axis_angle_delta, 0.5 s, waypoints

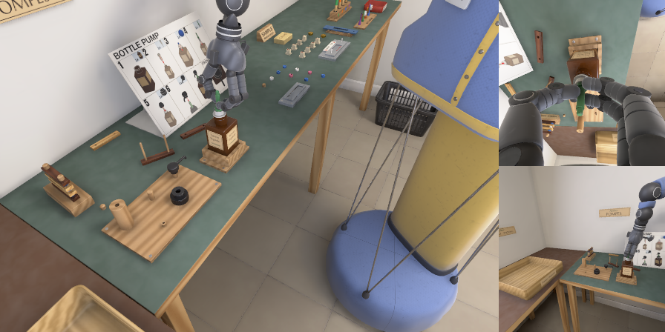R 642 -265 183, 22 3 -97, -44 89 -7, 3, tips 0 -15 158, 15 9 159, -15 12 160. Base. Camera 829 449 651, -25 -68 -69, -93 38 -3

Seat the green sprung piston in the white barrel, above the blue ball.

position: 0.0 0.0 -0.1; rotation: -0.40 0.91 -0.12 0.1; gripper: 2.6; thumb: 0.0 -1.1 0.0; index: 0.0 1.4 0.0; middle: 0.0 1.2 -0.1
